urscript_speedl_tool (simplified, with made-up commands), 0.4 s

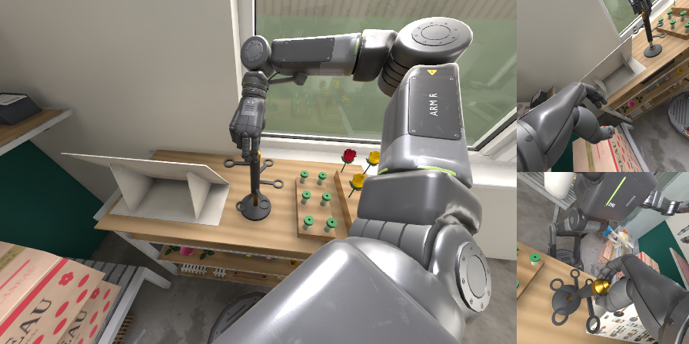R -10 306 363, 0 100 0, -25 0 -97, 25, tips 14 27 124, 24 67 126, 6 67 125, -10 40 63, -21 39 57. L -430 189 9, 0 100 0, -17 0 -99, 46, tips 15 -16 124, 24 -77 126, 6 -77 125, -10 -40 66, -22 -39 60. Base. Head -35 47. Camera 590, 0 73 69, 100 0 0

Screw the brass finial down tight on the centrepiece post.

right: speedl(in_tool([0.002, 0.001, 0.001, 0.02, 0.00, 1.90]), a=5)
right: rq_move(229)
right: set_thumb([0.003, 0.013, -0.004])
right: set_index([-0.002, -0.006, -0.003])
right: set_middle([-0.001, -0.006, -0.002])
right: set_ring([0.000, 0.000, -0.007])
right: set_little([-0.001, 0.000, -0.007])
left: speedl(in_tool([0.001, 0.000, 0.000, 0.00, 0.00, 0.00]), a=5)
left: rq_move(132)
left: set_thumb([0.000, 0.000, 0.000])
left: set_index([0.000, 0.000, 0.000])
left: set_middle([0.000, 0.000, 0.000])
left: set_ring([0.000, 0.000, 0.000])
left: set_little([0.000, 0.000, 0.000])
set_base([0.000, 0.000, 0.000])
set_head([0.00, 0.00])
